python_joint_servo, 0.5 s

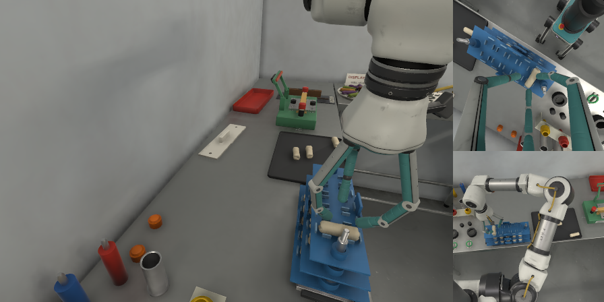R joints 131 25 -116 111 -67 80 160, 428 -49 145, 1 -15 -99, -9 98 -15, 39, tips 0 -26 200, 22 14 200, -22 13 200. Torso joints 259. Base. Camera 488 263 414, 35 -78 -52, -92 -40 -2
arm.servo_j([2.284, 0.444, -2.024, 1.934, -1.169, 1.390, 2.786])
arm.gripper.move(0.039)
arm.move_thumb(0.000, -0.026, 0.200)
arm.move_index(0.022, 0.014, 0.200)
arm.move_middle(-0.022, 0.013, 0.200)
torso.move(0.259)
base.move(0.000, 0.000, 0.000)

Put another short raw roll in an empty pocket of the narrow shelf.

arm.servo_j([2.334, 0.714, -2.006, 2.018, -1.219, 1.485, 2.256])
arm.gripper.move(0.038)
arm.move_index(0.022, 0.013, 0.200)
